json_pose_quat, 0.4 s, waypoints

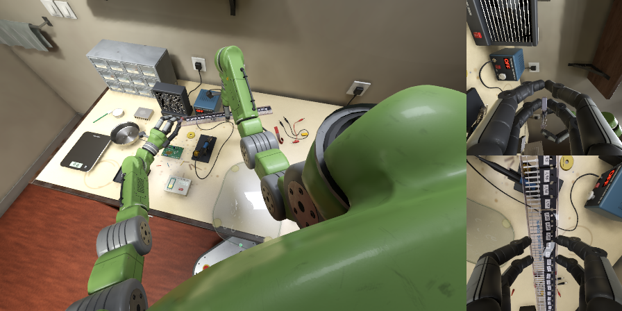R 576 -320 220, 0 0 -100, 93 -37 0, 37, tips 18 -27 145, 18 26 145, -18 26 146, -18 -27 146. L 677 -99 216, 54 -84 0, 0 0 100, 0, tips 18 7 146, 18 -6 146, -18 -9 148, -18 11 148. Head -32 60. Camera 92 -36 844, 42 -26 -87, -52 -85 0
{"right": {"position": [0.576, -0.320, 0.220], "rotation": [0.000, -0.828, -0.561, 0.001], "gripper": 0.037, "thumb": [0.018, -0.027, 0.145], "index": [0.018, 0.026, 0.145], "middle": [-0.018, 0.026, 0.146], "ring": [-0.018, -0.027, 0.146]}, "left": {"position": [0.677, -0.099, 0.216], "rotation": [0.678, 0.679, 0.198, 0.200], "gripper": 0.000, "thumb": [0.018, 0.007, 0.146], "index": [0.018, -0.006, 0.146], "middle": [-0.018, -0.009, 0.148], "ring": [-0.018, 0.011, 0.148]}, "head": [-0.552, 1.052]}

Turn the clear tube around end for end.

{"right": {"position": [0.574, -0.326, 0.221], "rotation": [-0.001, -0.828, -0.561, 0.002], "gripper": 0.022, "thumb": [0.018, 0.010, 0.127], "index": [0.019, -0.022, 0.115], "middle": [-0.017, -0.022, 0.115], "ring": [-0.017, 0.023, 0.115]}, "left": {"position": [0.681, -0.089, 0.216], "rotation": [0.678, 0.679, 0.200, 0.200], "thumb": [0.018, 0.004, 0.145], "index": [0.018, -0.003, 0.145], "middle": [-0.018, 0.001, 0.145], "ring": [-0.018, 0.001, 0.145]}}
